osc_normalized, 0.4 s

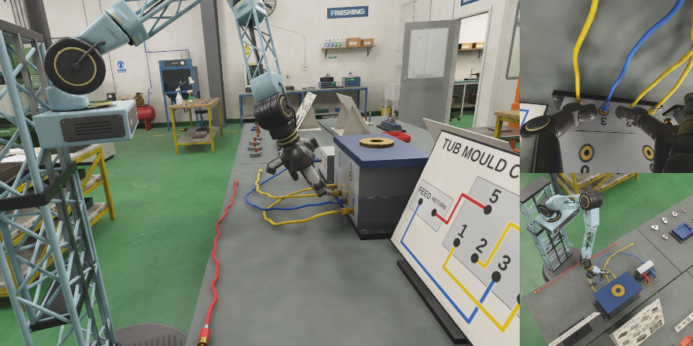R 677 -150 105, 47 0 -88, 10 99 5, 27, tips 0 -26 158, 30 124 157, 0 24 161, -30 123 159. Camera 259 -1000 457, 26 92 -30, 96 -29 -5

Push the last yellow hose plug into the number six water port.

[-0.040, 0.572, -0.001, 0.005, 0.036, 0.341, 0.64, 0.000, 0.000, 0.000, 0.000, 0.000, 0.000, 0.000, 0.000, 0.000, 0.000, 0.000, 0.000]
